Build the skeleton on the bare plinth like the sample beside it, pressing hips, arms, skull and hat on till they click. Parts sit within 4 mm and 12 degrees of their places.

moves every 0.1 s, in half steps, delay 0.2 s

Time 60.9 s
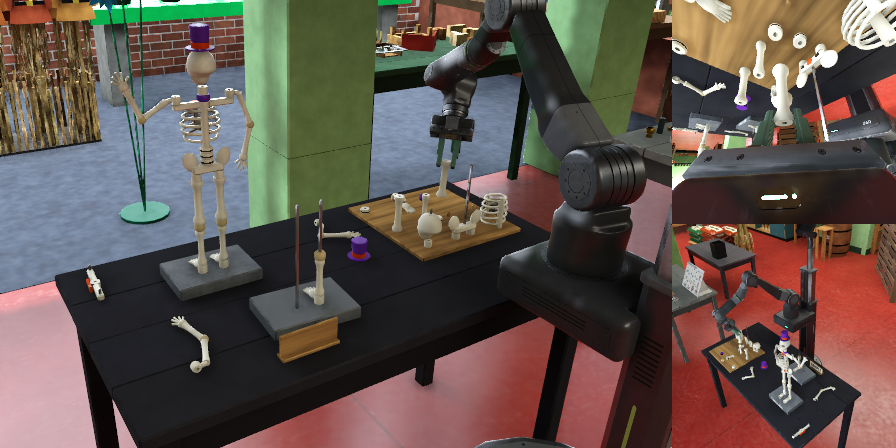C526 R568656659483578440597502476026e592549625

R450440417493480507500
R452438419493480507500
R449440419494484506500
R449442419496486507500
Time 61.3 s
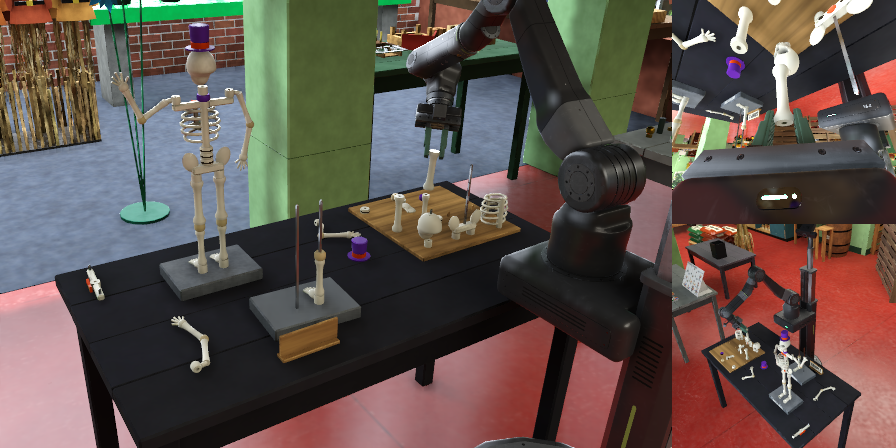C526 R558643642490575435599506492026e587539612

R447446417496490507500
R444448417496494504500
R443452416497500503500
R440456416499504501500
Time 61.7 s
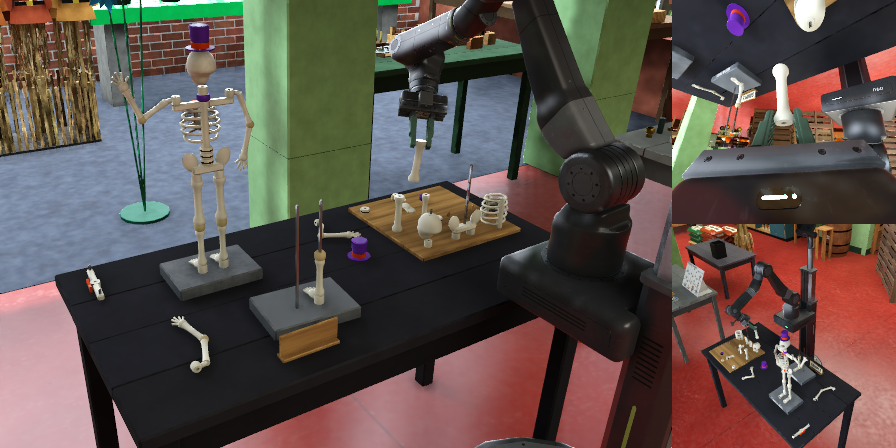C526 R546631625494572431599511502026e584531599

R437460416499508501500
R435464416500512500500
R435470416501518499500
R433472414503522497500
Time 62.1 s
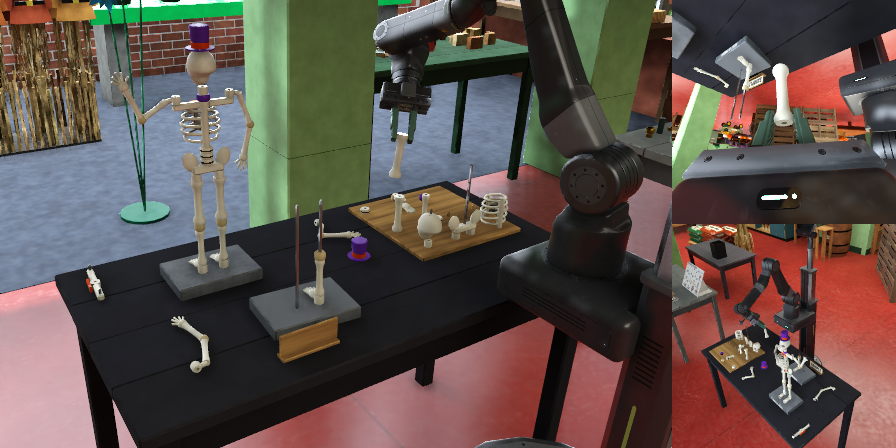C526 R533622607492572431599512500026e583525586

R433474414501524496500
R433476417501522496500
R433476417503520497500
R435476416504518496500
